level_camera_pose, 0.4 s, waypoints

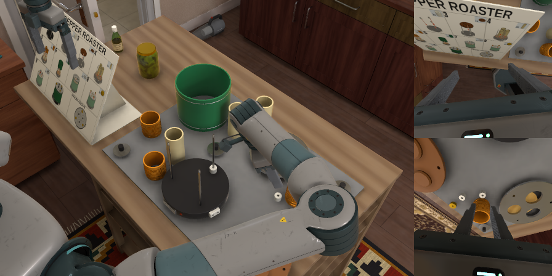R 188 946 689, 38 93 -1, 2 0 100, 38. L -451 759 998, 0 100 0, 84 0 -54, 128. Base. Camera 1056, -1 75 66, 100 1 0
R547736422538593499502500600038 L387690499500600500584500446128 B500500500

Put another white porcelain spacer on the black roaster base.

R549757421540591498505500600038
